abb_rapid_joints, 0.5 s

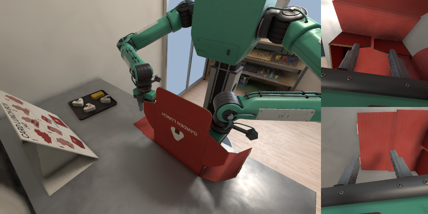R joints 61 34 -77 102 67 -88 55, 543 -115 71, 0 5 -100, -19 98 5, 61. L joints 65 50 -80 106 71 -85 -35, 547 253 85, 0 1 -100, 100 -1 0, 57. Torso joints 726. Base. Camera 940 350 570, -58 -54 -62, -68 73 0
T_ROB_R: MoveAbsJ [60.9,33.6,-77.5,102.4,66.9,-88.4,54.8], vmax, fine, tool0;
T_ROB_R: g_MoveTo 60.5;
T_ROB_L: MoveAbsJ [65.0,49.9,-80.4,105.8,71.4,-85.1,-35.3], vmax, fine, tool0;
T_ROB_L: g_MoveTo 56.7;
Set_torso [726.2];
Set_base [0.0,0.0,0.0];

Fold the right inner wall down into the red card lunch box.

T_ROB_R: MoveAbsJ [56.1,34.9,-78.1,98.8,63.3,-82.3,62.2], vmax, fine, tool0;
T_ROB_L: MoveAbsJ [64.6,49.8,-80.7,105.4,71.3,-84.7,-35.5], vmax, fine, tool0;
T_ROB_L: g_MoveTo 57.6;
Set_base [0.0,0.1,0.0];
